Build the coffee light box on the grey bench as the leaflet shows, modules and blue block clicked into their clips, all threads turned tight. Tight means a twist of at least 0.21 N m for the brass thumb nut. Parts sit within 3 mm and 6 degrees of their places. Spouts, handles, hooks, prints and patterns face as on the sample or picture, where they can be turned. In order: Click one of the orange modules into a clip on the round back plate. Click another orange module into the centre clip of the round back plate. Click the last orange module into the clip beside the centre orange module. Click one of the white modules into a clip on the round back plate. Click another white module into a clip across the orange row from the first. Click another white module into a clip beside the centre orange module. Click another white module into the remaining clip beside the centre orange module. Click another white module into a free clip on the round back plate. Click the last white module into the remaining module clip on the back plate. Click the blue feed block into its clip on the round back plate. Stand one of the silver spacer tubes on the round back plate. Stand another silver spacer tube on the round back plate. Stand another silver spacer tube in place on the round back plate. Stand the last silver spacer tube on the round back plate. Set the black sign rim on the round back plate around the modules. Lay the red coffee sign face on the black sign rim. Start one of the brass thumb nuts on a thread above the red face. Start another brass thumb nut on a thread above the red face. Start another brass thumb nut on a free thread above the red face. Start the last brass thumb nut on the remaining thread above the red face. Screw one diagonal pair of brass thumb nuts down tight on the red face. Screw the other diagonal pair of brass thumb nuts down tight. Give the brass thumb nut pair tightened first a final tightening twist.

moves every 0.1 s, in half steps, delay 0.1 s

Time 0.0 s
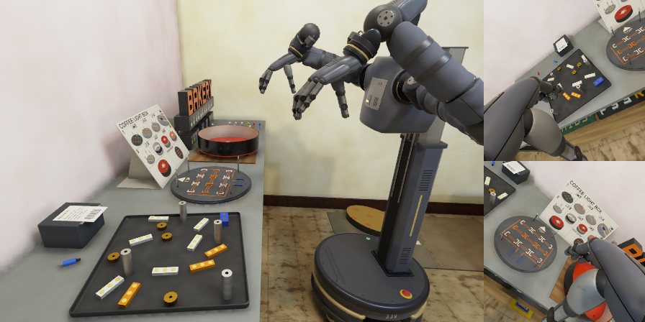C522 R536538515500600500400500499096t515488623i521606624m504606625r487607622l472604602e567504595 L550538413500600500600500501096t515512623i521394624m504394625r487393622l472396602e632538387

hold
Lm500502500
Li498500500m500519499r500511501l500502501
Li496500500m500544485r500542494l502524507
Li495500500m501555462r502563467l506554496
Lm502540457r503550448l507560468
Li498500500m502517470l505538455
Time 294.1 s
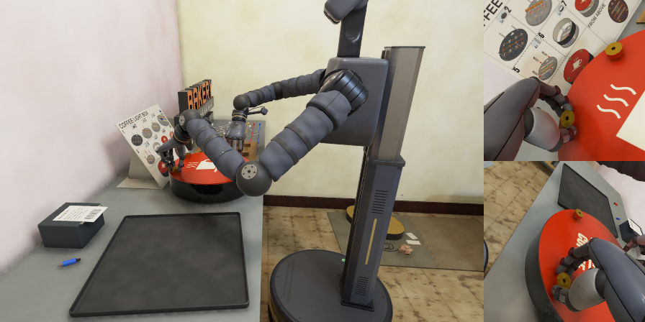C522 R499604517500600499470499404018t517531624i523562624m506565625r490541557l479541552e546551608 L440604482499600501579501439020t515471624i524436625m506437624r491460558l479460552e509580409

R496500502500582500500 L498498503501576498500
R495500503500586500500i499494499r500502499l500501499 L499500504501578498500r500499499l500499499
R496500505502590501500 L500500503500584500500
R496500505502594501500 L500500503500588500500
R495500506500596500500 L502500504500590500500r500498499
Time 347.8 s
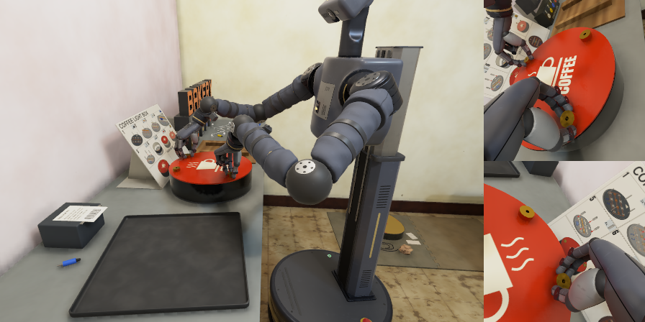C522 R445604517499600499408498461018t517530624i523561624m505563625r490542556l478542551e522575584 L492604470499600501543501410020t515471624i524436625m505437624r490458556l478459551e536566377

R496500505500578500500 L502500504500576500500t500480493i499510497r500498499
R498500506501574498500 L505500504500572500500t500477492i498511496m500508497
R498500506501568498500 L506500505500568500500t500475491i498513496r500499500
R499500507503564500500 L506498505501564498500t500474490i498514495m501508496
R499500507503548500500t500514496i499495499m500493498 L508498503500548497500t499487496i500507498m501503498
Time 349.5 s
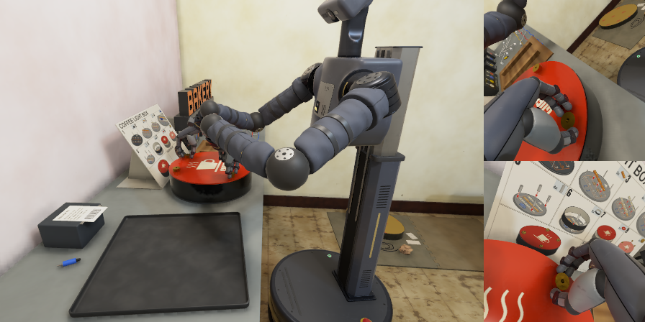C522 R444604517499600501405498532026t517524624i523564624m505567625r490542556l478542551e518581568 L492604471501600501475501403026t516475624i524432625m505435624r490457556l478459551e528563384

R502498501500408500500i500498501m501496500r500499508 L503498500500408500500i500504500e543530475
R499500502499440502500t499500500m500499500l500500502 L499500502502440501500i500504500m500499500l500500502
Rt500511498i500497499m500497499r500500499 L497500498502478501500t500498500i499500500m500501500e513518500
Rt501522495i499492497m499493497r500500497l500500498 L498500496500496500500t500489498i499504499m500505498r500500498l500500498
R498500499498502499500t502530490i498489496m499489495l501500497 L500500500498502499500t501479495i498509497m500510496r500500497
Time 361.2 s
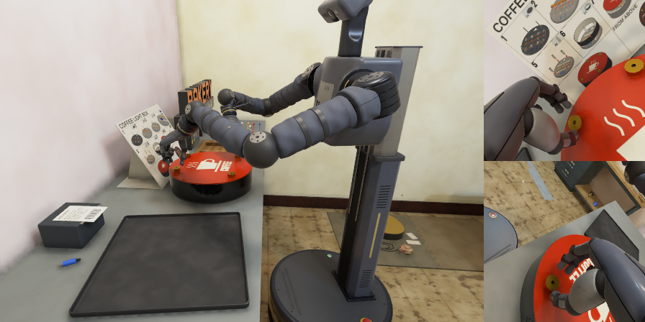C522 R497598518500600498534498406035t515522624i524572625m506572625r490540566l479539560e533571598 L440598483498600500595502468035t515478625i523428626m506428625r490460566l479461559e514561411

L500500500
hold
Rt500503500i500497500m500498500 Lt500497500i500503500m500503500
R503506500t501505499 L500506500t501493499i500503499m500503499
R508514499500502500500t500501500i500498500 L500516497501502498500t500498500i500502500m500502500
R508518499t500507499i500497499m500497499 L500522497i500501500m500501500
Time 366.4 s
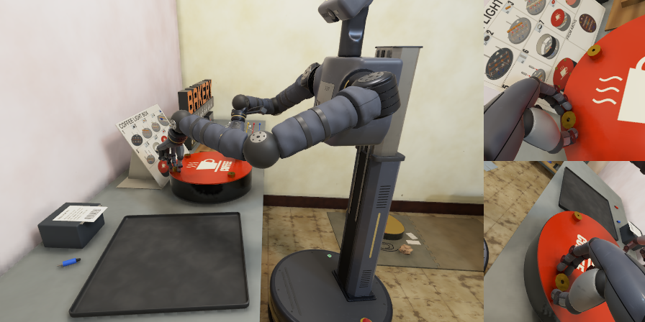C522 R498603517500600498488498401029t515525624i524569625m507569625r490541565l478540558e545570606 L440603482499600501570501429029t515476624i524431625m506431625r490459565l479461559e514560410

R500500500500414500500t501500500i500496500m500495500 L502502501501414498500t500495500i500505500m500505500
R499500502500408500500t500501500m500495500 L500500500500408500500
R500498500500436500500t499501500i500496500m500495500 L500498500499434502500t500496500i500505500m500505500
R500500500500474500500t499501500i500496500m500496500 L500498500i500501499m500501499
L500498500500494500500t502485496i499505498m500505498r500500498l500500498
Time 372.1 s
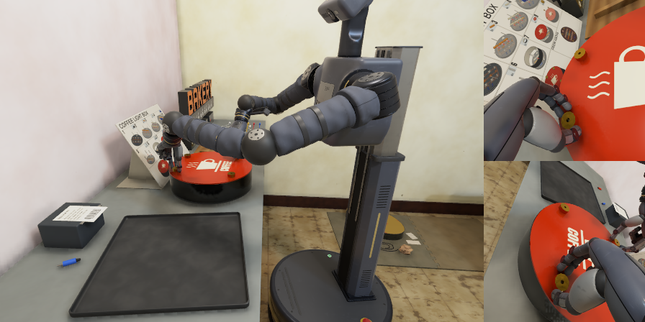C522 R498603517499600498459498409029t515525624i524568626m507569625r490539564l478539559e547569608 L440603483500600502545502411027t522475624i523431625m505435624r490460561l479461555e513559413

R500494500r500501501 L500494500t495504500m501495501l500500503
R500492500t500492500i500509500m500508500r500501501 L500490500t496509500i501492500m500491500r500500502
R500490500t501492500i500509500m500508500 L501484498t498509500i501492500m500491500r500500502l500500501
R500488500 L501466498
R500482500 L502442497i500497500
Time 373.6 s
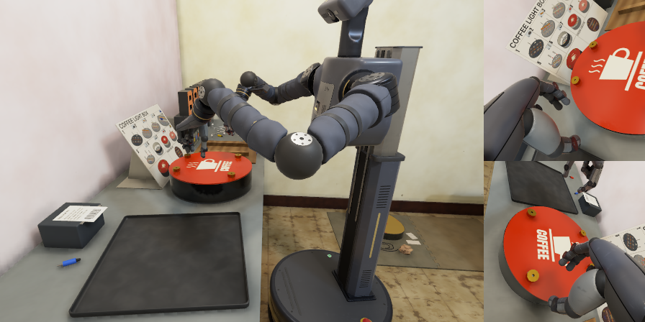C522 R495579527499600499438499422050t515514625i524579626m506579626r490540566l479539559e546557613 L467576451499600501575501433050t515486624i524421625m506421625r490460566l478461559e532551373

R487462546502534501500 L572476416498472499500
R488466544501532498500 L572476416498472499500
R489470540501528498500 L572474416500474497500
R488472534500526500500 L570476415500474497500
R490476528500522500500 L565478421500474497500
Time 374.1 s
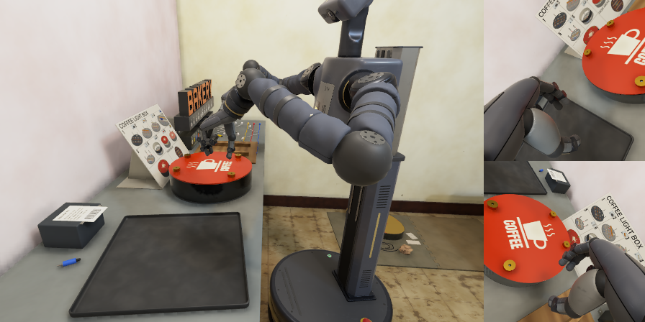C522 R492569539500600500417499444050t515514625i524579626m506579626r490540566l479539559e551548618 L487569428499600500590501455050t515486624i524421625m506421625r490460566l478461559e556544355

R494482521501516498500 L556478432500476497500
R495488516501510498500 L543484450500482497500
R494492513500508500500 L526490467501490498500
R497494510500506500500 L512494484500496500500
L505498494498498499500
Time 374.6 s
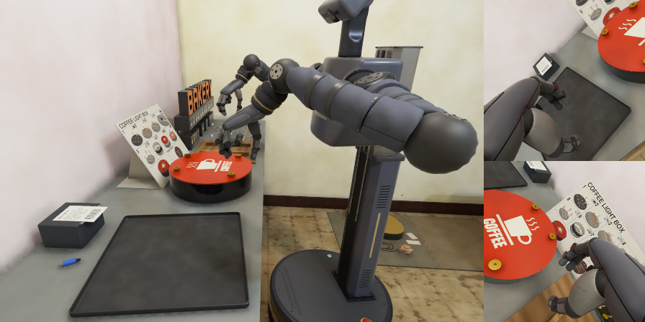C522 R490564545500600500410500457050t515514625i524579626m506579626r490540566l479539559e552545619 L501564412500600501596500473050t515486624i524421625m506421625r490460566l478461559e578535348

hold
hold
hold
hold
hold
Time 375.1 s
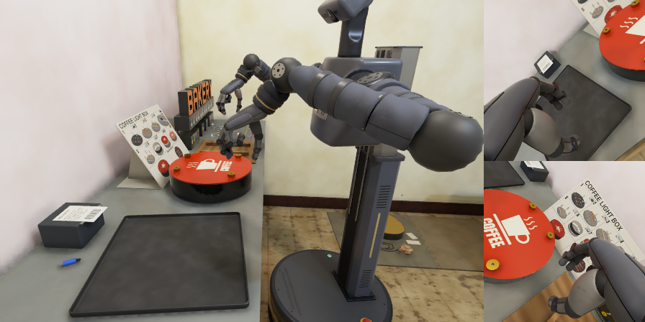C522 R490564546500600500409500458050t515514625i524579626m506579626r490540566l479539559e552544619 L502564411500600500597500474050t515486624i524421625m506421625r490460566l478461559e579535348

hold
hold
hold
hold
hold
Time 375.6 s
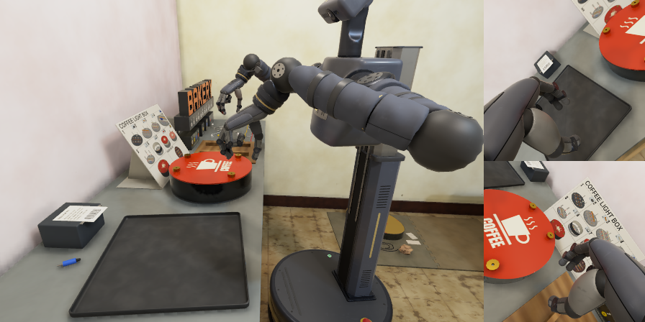C522 R490564546500600500409500458050t515514625i524579626m506579626r490540566l479539559e552544619 L502564411500600500597500474050t515486624i524421625m506421625r490460566l478461559e579535348

hold
hold
hold
hold
hold
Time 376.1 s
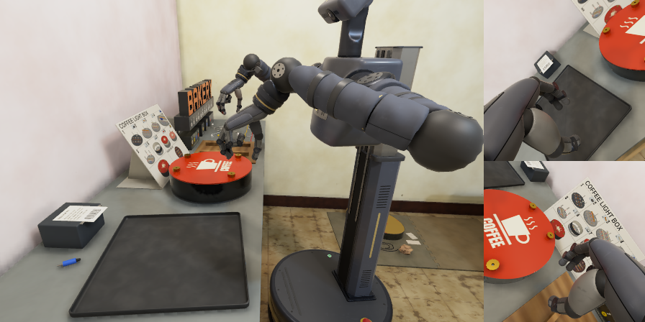C522 R490564546500600500409500458050t515514625i524579626m506579626r490540566l479539559e552544619 L502564411500600500597500474050t515486624i524421625m506421625r490460566l478461559e579535348

done
